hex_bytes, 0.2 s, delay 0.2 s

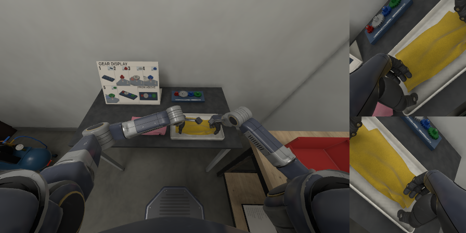R 232 603 360, 0 99 -17, -16 17 97, 35, tips 15 22 124, 21 71 126, 4 72 126, -13 72 122, -28 73 109. L 37 603 363, 0 98 -18, -18 -17 -97, 34, tips 15 -22 124, 21 -72 126, 4 -71 125, -12 -72 121, -28 -74 109. Base. Head 0 53. Camera 668, 0 80 60, 100 0 0

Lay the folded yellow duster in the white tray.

8277227407157DC802A418008008008008008008008008008008008008008008008268E07378FC7D67FFA5C800800800800800800800800800800800800800800800800800800800800
